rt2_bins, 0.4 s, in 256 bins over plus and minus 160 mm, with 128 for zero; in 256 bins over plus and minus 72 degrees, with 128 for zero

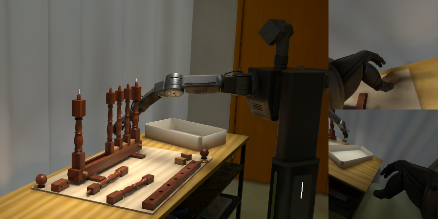R 494 -357 275, -1 40 -92, 77 59 24, 45, tips 13 11 105, 20 68 106, 5 68 106, -8 34 56, -18 33 50. L 578 596 78, 8 1 -100, -45 -89 -5, 54, tips 12 -6 104, 20 -73 105, 6 -73 105, -8 -34 55, -18 -33 50. Base. Camera -1574 1432 658, 88 -44 -19, -44 -90 4

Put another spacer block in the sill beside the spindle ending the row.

0 128 128 128 128 128 128 114 128 128 128 128 128 128 128 128 128 128 128 128 128 128 128 128 129 126 128 128 128 82 128 128 128 128 128 128 128 128 128 128 128 128 128 128 128 128 128 128
